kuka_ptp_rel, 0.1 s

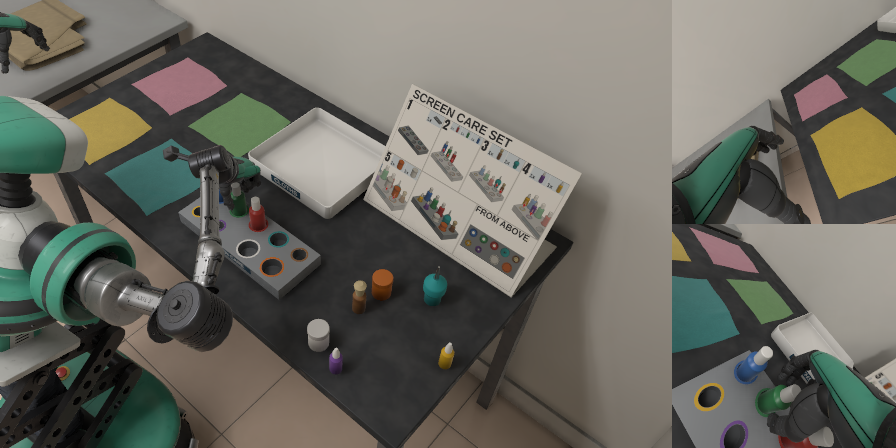R joints 36 108 10 131 100 -63 31, 489 -262 86, -2 0 -100, 97 24 -2, 46, tips 15 16 124, 24 77 125, 6 77 125, -10 40 66, -21 40 59. L joints 147 86 -74 111 94 -101 26, 469 382 215, 0 0 -100, -100 0 0, 96, tips 15 12 123, 21 -106 124, 4 -106 125, -13 -107 122, -28 -104 102. Torso joints 60. Base. Camera -216 -1005 1124, 55 37 -75, 56 -83 1

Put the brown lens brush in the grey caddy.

R: PTP_REL {A1 0.29, A2 0.32, A3 0.81, A4 -0.56, A5 1.17, A6 -0.72, A7 -0.51}
R: SET_middle({middle_x 1.0, middle_y -0.1, middle_z 0.0})
